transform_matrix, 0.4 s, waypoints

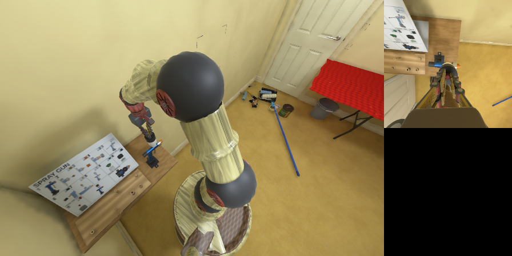R 488 -62 307, 1 -1 -100, 5 -100 2, 11. Base. Camera 20 133 951, 37 -47 -80, -78 -62 0
matrix: 0.998 0.055 0.007 0.488 0.055 -0.998 -0.015 -0.062 0.006 0.015 -1.000 0.307; gripper: 0.011
base: 0.000 0.000 0.000

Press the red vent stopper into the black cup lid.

matrix: 0.998 0.055 0.005 0.487 0.055 -0.998 -0.015 -0.062 0.005 0.015 -1.000 0.296; gripper: 0.008
